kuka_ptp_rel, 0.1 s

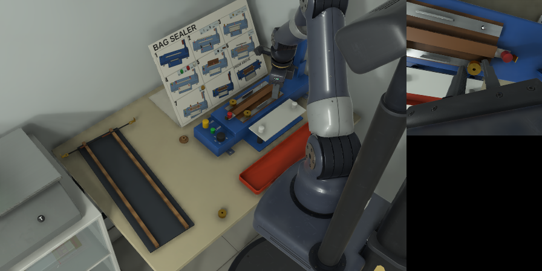R joints 38 46 92 0 42 -63, 409 -277 87, 0 0 -100, 41 -91 0, 31. Torso joints 532. Base. Camera -176 714 1185, 44 -47 -76, -73 -68 0

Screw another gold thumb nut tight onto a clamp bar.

PTP_REL {A1 -0.02, A2 0.07, A3 -0.11, A4 0.05, A5 0.06, A6 -12.53}
